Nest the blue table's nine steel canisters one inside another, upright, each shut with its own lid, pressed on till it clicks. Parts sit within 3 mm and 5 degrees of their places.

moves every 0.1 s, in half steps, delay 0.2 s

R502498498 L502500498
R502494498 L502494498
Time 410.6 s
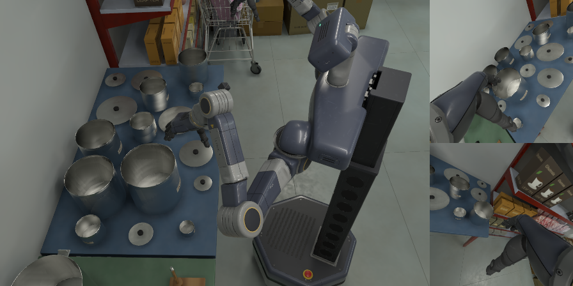C550 R516718603500600500411500546096t515488623i521606624m504606625r487607622l472604602e594720585 L463713429500600500589500454096t515512623i521394624m504394625r487393622l472396602e499710356

R502484500e498486500 L502484500e498484500
R502470500e500470500 L502470500e498470500
R502458498e500458500 L504458498e500460500
R504450498e496454500 L504450498e498454502
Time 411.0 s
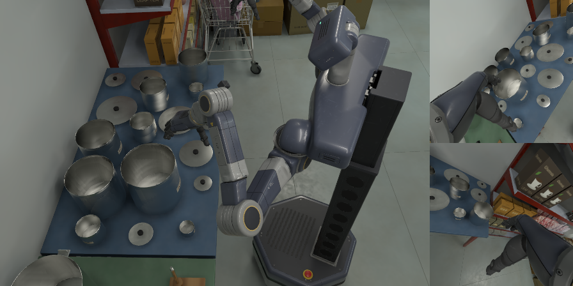C550 R516713603500600500411500546096t515488623i521606624m504606625r487607622l472604602e594716585 L463709430500600500589500454096t515512623i521394624m504394625r487393622l472396602e499706356

R504446498e494452501 L502446498e497450504
R502450500e496454500 L502452500e498454502
R500460500e498460500 L502462500e500462500
R502464498e500464500 L502464498e498464500
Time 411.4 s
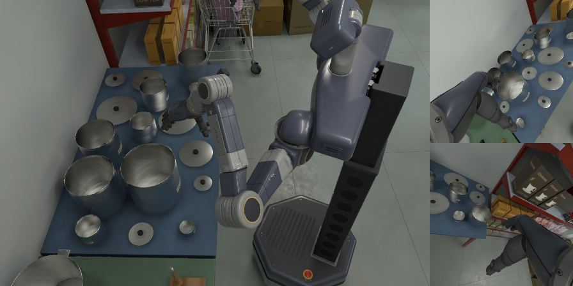C550 R516702603500600500411500546096t515488623i521606624m504606625r487607622l472604602e594706585 L463698430500600500589500454096t515512623i521394624m504394625r487393622l472396602e499695357

R504460498e500462500 L502460498e498462500
R504458498e500460500 L502458498e498458500
R502460498e500460500 L502460498e500458500
R502460500e498460500 L502460500e500460500
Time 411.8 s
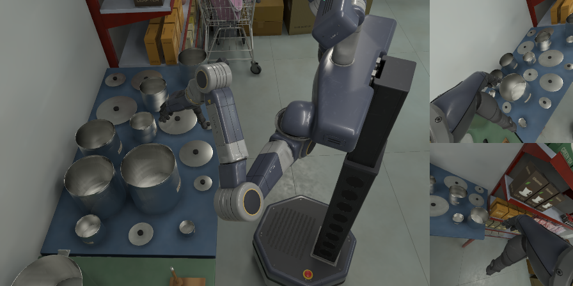C550 R516693603500600500411500546096t515488623i521606624m504606625r487607622l472604602e594697585 L463689429500600500589500454096t515512623i521394624m504394625r487393622l472396602e499687357

R502464500e498466500 L504464500e498466500
R502476498e502474500 L504476498e500474498
R502490498 L502490498
hold
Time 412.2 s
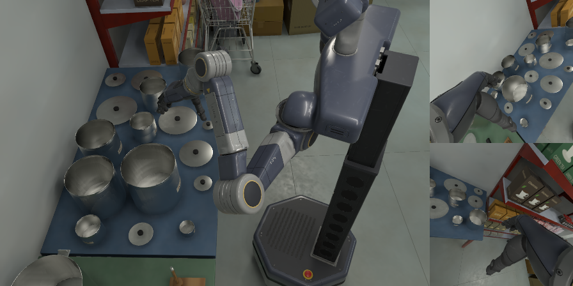C550 R516687603500600500411500546096t515488623i521606624m504606625r487607622l472604602e594689585 L463682429500600500589500454096t515512623i521394624m504394625r487393622l472396602e499679356

hold
hold
hold
hold
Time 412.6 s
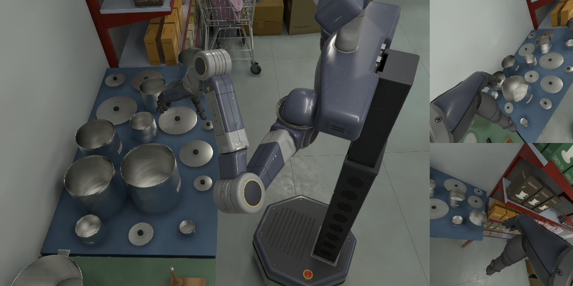C550 R516687603500600500411500546096t515488623i521606624m504606625r487607622l472604602e594689585 L463682429500600500589500454096t515512623i521394624m504394625r487393622l472396602e499679356

Lt500504499i500495498m500498499
Lt498512494i500491495m500491495r500495497l500498499
Lt501519489i500480487m500483489r500487492l499491494
Lt501519487i500480485m500482487r500483489l499487490
Lt502514489i500485488r500483487l498482483
Lt499507493i500493492m500491492l498487487
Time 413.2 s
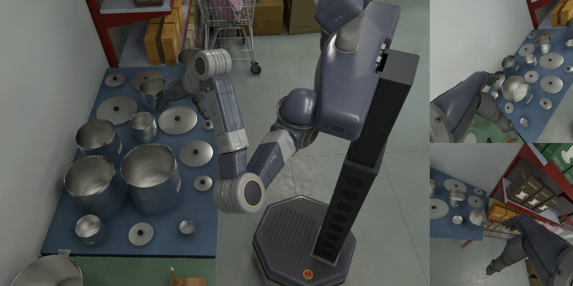C550 R516687603500600500411500546096t515488623i521606624m504606625r487607622l472604602e594689585 L463682429500600500589500454096t515530613i521377615m504379616r487382615l471388597e499679356

Lt501503497m500495496r500493494
Lt499501498l499497497
L502502504t500496503i500506505m500505505r500505504l502505506
L499510522t499488509i500512510m500512510r500512510l503511511
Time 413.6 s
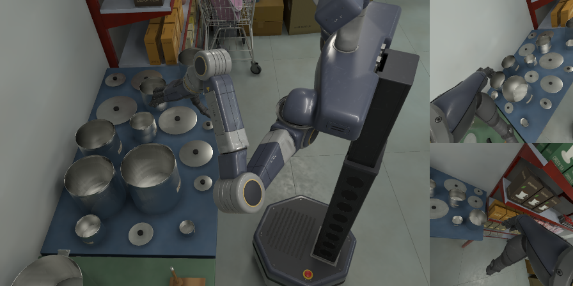C550 R516687603500600500411500546096t515488623i521606624m504606625r487607622l472604602e594689585 L463682429500600500589500454096t516537607i521371607m504370608r487370605l469376584e499679356

L495520543502500500500m500512510l502511510
L492532567t500490507i500510507m500506504l501505504e456500536
L490540586502500500500t500494504i500504503m500505503r500505503l500502502e436510554
L489544594504500500500t500497503i500501500m500502501r500503502e431518565
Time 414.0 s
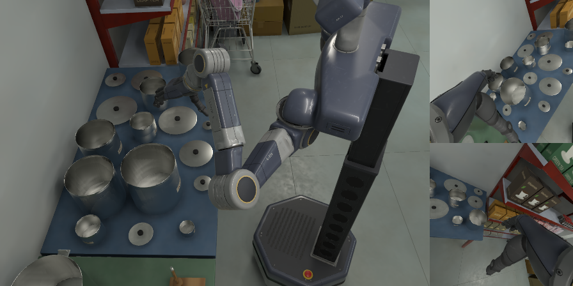C550 R516687603500600500411500546096t515488623i521606624m504606625r487607622l472604602e594689585 L462688441501600501589500454096t515524616i521384617m504382618r487382615l472387595e493679361

L489544594504500500500t500496501i500505502m500506502e438516568
L491544592504502500500t500502498i500501501m500501501
L491542590504502500500t500500499
L491542590504500500500t500495502i500499500m500500501
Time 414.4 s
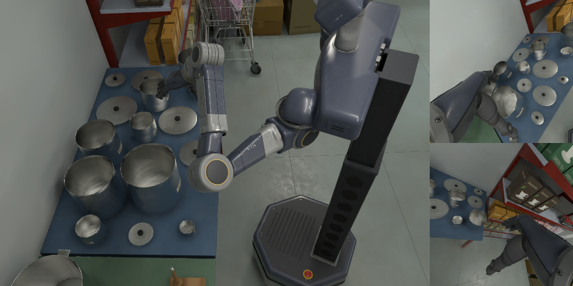C550 R516687603500600500411500546096t515488623i521606624m504606625r487607622l472604602e594689585 L459699463502600503588500453096t515521617i521386619m504386620r487384617l472387596e480681376

L489544592504500500500t500482506i500507502m500505501
L487544592504500500500t500499500i500501500m500501500e469506572
L487542592504500500500t500506498i500498500m500498500e473510574
L489542590504500500500m500497499e476522580
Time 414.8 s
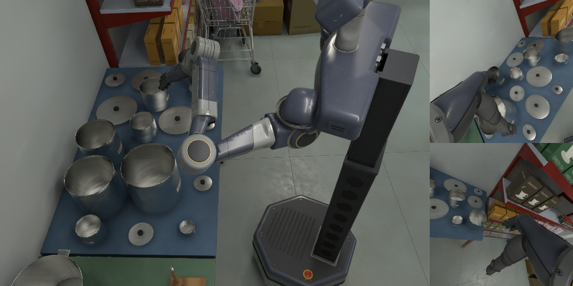C550 R516687603500600500411500546096t515488623i521606624m504606625r487607622l472604602e594689585 L457709484503600505588500453096t515513621i521389620m504387621r487384617l472387596e472683392

L489544590504500500500
L489544590504500500500
L487544590504500500500
L487542590504500500500
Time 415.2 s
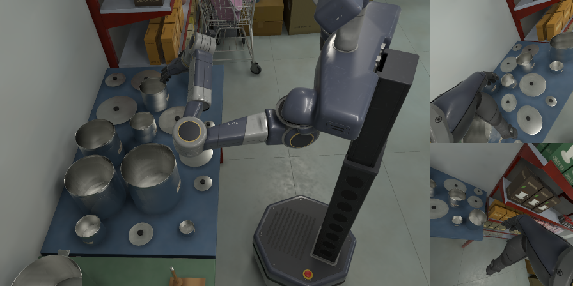C550 R516687603500600500411500546096t515488623i521606624m504606625r487607622l472604602e594689585 L455719506505600507588499453096t515521618i521385619m504385620r487384617l472387596e468687411

L487542590504500500500e502518580
L487544590504500500500e508516578
L487544590504500500500e512516579
L487542588504500500500
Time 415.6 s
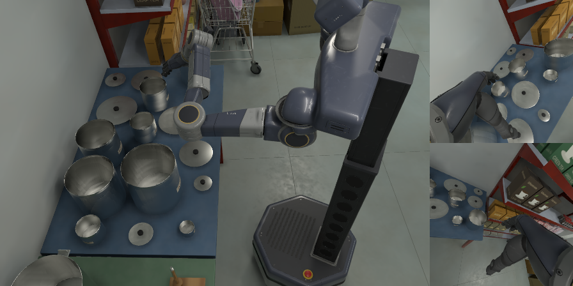C550 R516687604500600500411500546096t515488623i521606624m504606625r487607622l472604602e595689585 L452729527506599508588499453096t515521618i521385619m504385620r487384617l472387596e468691429

L486538584506500501500
L488532568
L491522543
L494510519502500500500
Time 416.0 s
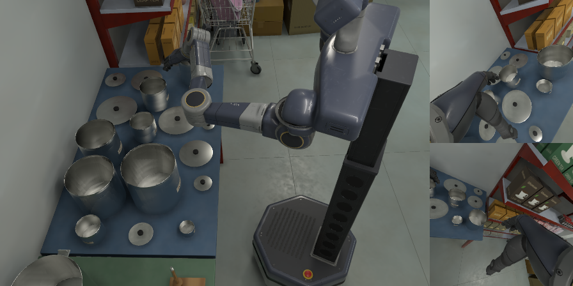C550 R516687604500600500411500546096t515488623i521606624m504606625r487607622l472604602e594689585 L450737545506599510588500452096t515521618i521385619m504385620r487384617l472387596e473695446

hold
hold
hold
hold
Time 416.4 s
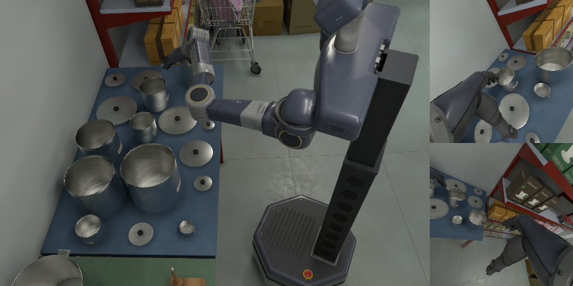C550 R516687603500600500411500546096t515488623i521606624m504606625r487607622l472604602e594689585 L449738546506599511588500452096t515521618i521385619m504385620r487384617l472387596e474696448

L502498498
L501496496
hold
hold
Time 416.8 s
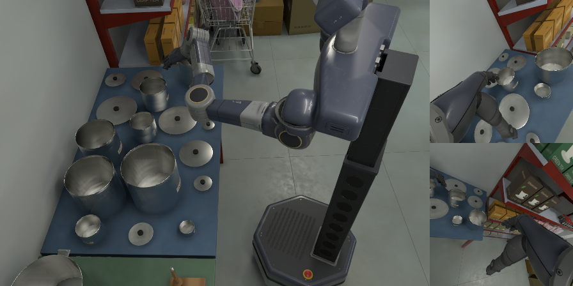C550 R516687604500600500411500546096t515488623i521606624m504606625r487607622l472604602e594689585 L450738546506599511588500452096t515521618i521385619m504385620r487384617l472387596e474696448

hold
hold
B500500501
B502500507
B504501517
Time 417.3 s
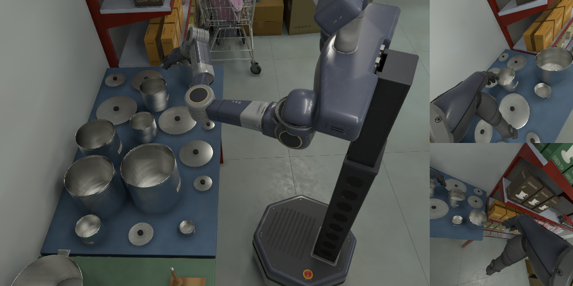C550 R516687603500600500411500546096t515488623i521606624m504606625r487607622l472604602e594689585 L449738546506599511588500452096t515521618i521385619m504385620r487384617l472387596e474696448

B507502527
L497500494 B510503538
B512503548
B514504556
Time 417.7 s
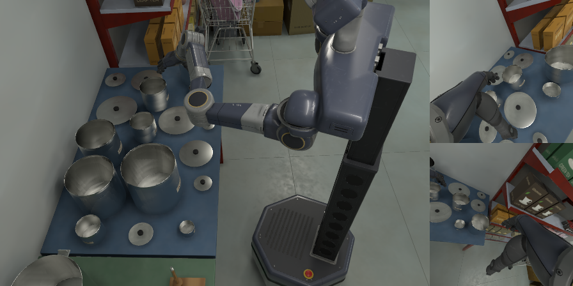C550 R501687598500600499408500539096t515488623i521606624m504606625r487607622l472604602e580689586 L440738536505599511591500460096t515521618i521385619m504385620r487384617l472387596e472696440

B516505562
B518505568
B518506573
B519506576
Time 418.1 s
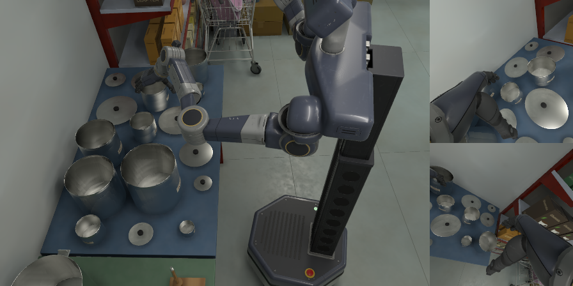C550 R463687578500600500402500517096t515488623i521606624m504606625r487607622l472604602e548689584 L417738503503599512598500481096t515521618i521385619m504385620r487384617l472387596e470696420

B519506576
B519506575
B518506573
B517505570
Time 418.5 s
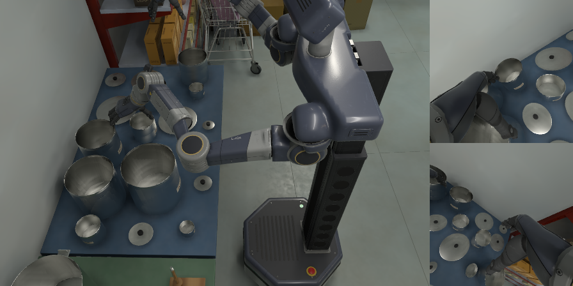C550 R432687551501600500400501497096t515488623i521606624m504606625r487607622l472604602e510689573 L402738468500599513600500501096t515521618i521385619m504385620r487384617l472387596e472696395

B516505564
B515504557
B513503549
B510503539
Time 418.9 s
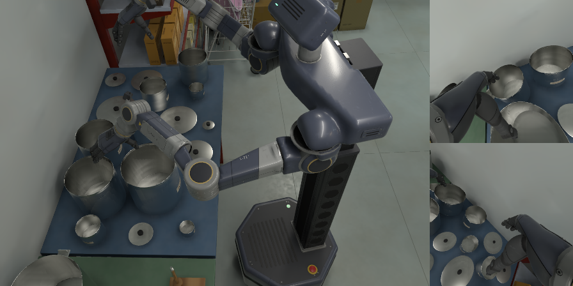C550 R409687519501600500403501477096t515488623i521606624m504606625r487607622l472604602e480689557 L396738432497599513598500521096t515521618i521385619m504385620r487384617l472387596e479696375

B507502529
B504501519
hold
hold
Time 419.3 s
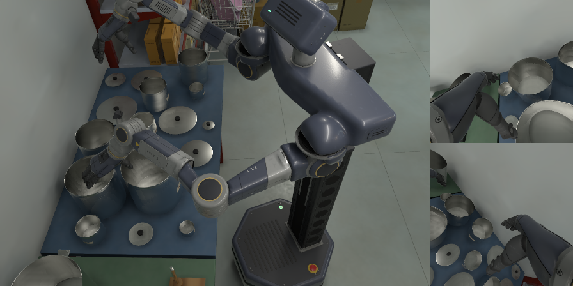C550 R399687503501600500405501467096t515488623i521606624m504606625r487607622l472604602e467689547 L395738415496599512595500531096t515521618i521385619m504385620r487384617l472387596e483696366

hold
hold
hold
hold
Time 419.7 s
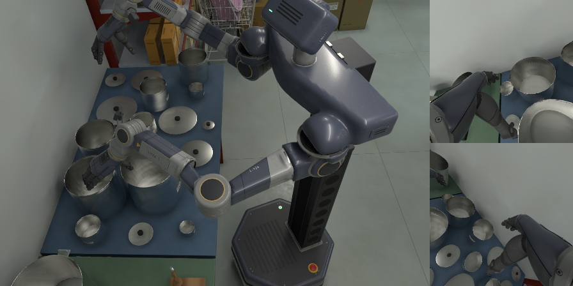C550 R400687503500600500405500467096t515488623i521606624m504606625r487607622l472604602e467689547 L396738416496599512595500531096t515521618i521385619m504385620r487384617l472387596e483696366

hold
hold
hold
L523494487
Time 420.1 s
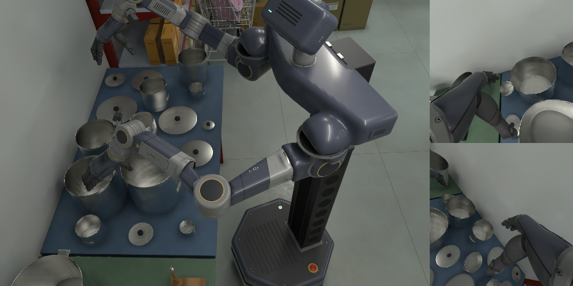C550 R400687503500600500405500467096t515488623i521606624m504606625r487607622l472604602e467689547 L395738415496599512595500531096t515521618i521385619m504385620r487384617l472387596e484696366

L545490474
R503498496 L569486457
L586482449e543500426
L594482446e551496425
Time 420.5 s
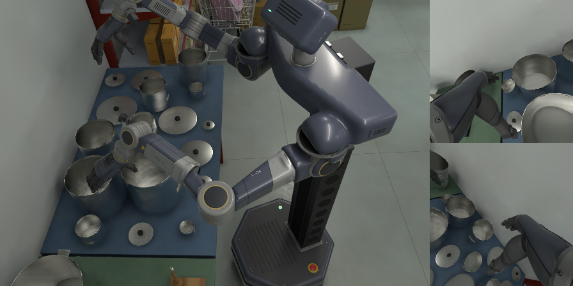C550 R399687503501600500406500467096t515488623i521606624m504606625r487607622l472604602e467689547 L406736409496599512595501531096t515521618i521385619m504385620r487384617l472387596e488697356

L594482446e556498431
L594480446e562500434
L594482448e569502437
L594484448e570500445
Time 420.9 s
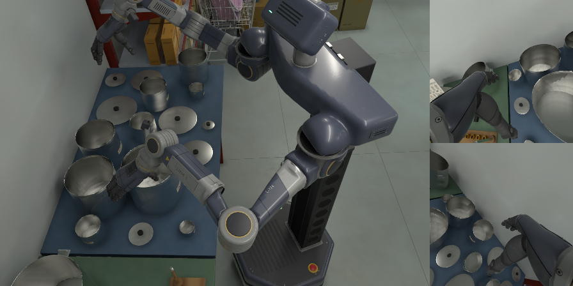C550 R400687503500600500406500467096t515488623i521606624m504606625r487607622l472604602e467689547 L427732397495599512595501531096t515521618i521385619m504385620r487384617l472387596e501696339

L594482446e578500446
L594482444e581504454
L592480444e586504459
L592482446e594508462
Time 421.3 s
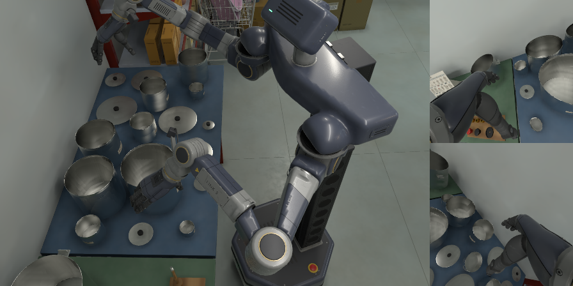C550 R400687503500600500405500467096t515488623i521606624m504606625r487607622l472604602e467689547 L447728385495599512595501531096t515521618i521385619m504385620r487384617l472387596e519697327

L594482448e597508472
L594482448e608508477
L594482446
L592482446
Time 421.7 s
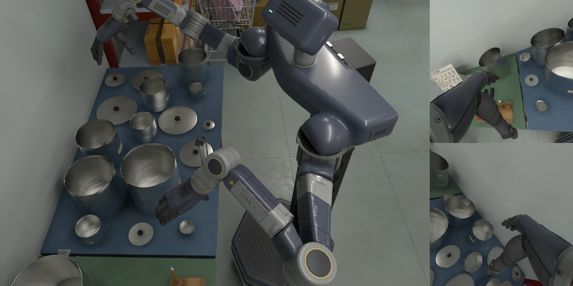C550 R400687503500600500406500467096t515488623i521606624m504606625r487607622l472604602e467689547 L467724372495599512595501531096t515521618i521385619m504385620r487384617l472387596e542699319

L592482448
L592482448
L590482449
L574484459e586524530
